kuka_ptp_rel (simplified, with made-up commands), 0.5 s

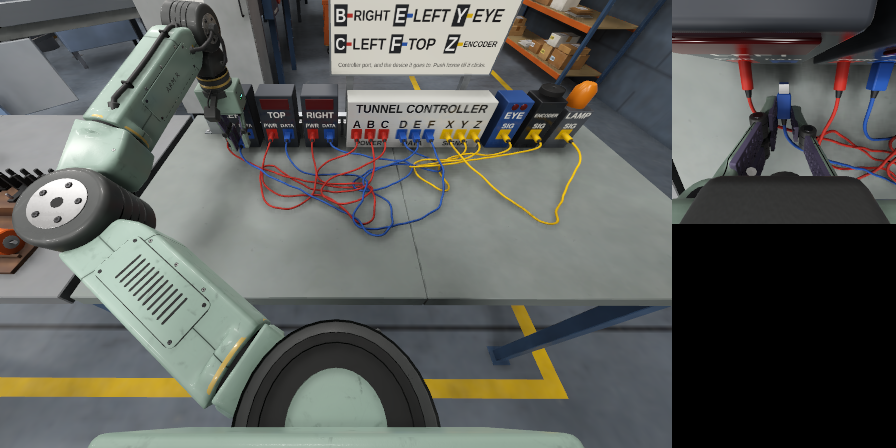R joints -62 101 75 73 -95 -100 -13, 796 249 64, 13 0 -99, 0 -100 0, 16. Torso joints 565. Base. Head 0 52. Camera 232 0 428, 62 0 -78, 0 -100 0

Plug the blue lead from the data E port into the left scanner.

PTP_REL {A1 0.85, A2 -0.20, A3 0.25, A4 -1.12, A5 0.41, A6 0.17, A7 0.38}
GRIP(0.0)
